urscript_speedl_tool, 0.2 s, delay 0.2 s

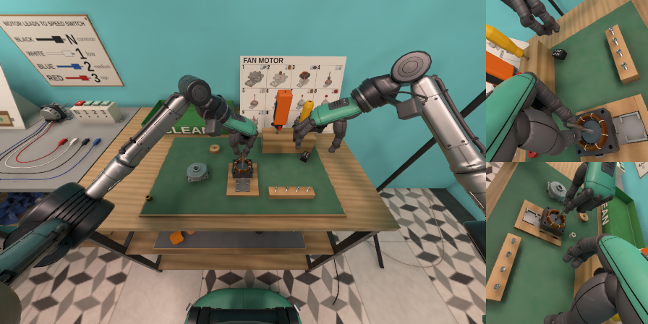R 200 300 336, 0 100 0, -97 0 26, 74, tips 15 2 124, 24 91 125, 6 91 125, -10 40 66, -22 39 60. L 1 341 350, -2 100 2, -96 -1 -29, 1, tips 16 -33 126, 17 -54 126, 6 -44 64, -10 -42 57, -22 -41 52. Base. Head 0 39. Camera 455, 0 74 68, 100 0 0

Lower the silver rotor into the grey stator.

speedl(in_tool([0.000, 0.000, 0.000, 0.00, 0.00, 0.00]), a=5) # right
rq_move(57) # right
set_thumb([0.000, 0.000, 0.000]) # right
set_index([0.000, 0.000, 0.000]) # right
set_middle([0.000, 0.000, 0.000]) # right
set_ring([0.000, 0.000, 0.000]) # right
set_little([0.000, 0.000, 0.000]) # right
speedl(in_tool([0.000, 0.000, 0.000, 0.00, 0.00, 0.00]), a=5) # left
rq_move(226) # left
set_thumb([0.000, -0.001, -0.001]) # left
set_index([-0.003, -0.003, -0.006]) # left
set_middle([0.000, 0.005, 0.027]) # left
set_ring([0.002, 0.004, 0.028]) # left
set_little([-0.003, -0.004, 0.012]) # left
set_base([0.000, 0.000, 0.00])
set_head([0.00, 0.00])
